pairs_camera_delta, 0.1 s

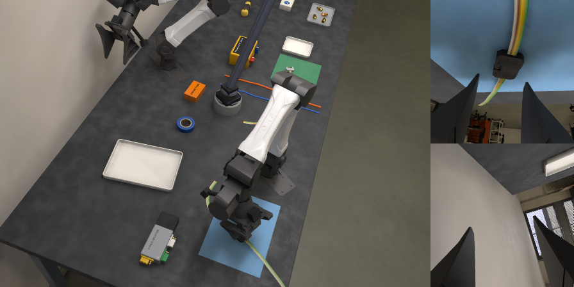R -341 -293 1374, -39 91 -14, 89 33 -31, 75. L 71 244 1127, 25 83 49, 72 -50 48, 56. Camera 1861, 9 -62 -78

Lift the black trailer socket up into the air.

L: position x=+4 y=+11 z=+8 rotation rx=+0.2 ry=+0.5 rz=+0.0
